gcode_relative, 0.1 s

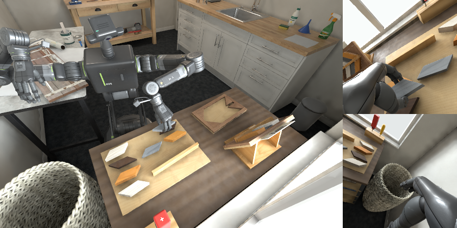R 328 -302 314, 0 0 -100, 100 0 0, 96, tips 15 -12 123, 21 106 124, 4 106 125, -13 107 122, -28 104 102. L 488 222 96, 0 0 -100, -88 -48 0, 33, tips 15 -23 124, 23 -71 125, 6 -71 125, -10 -42 56, -22 -41 51. Base. Camera 1029 107 794, -65 20 -73, 26 96 3

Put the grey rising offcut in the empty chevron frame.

T2 G91 G1 X-3.0 Y23.1 Z0.0 A-0.1 B0.0 C2.5 S18.4
